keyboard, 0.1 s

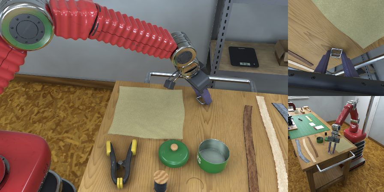R 210 665 722, 41 88 22, -48 0 87, 40. Camera 682, -1 67 74, 100 1 0

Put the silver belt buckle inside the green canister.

> r5 s2 j1 x10
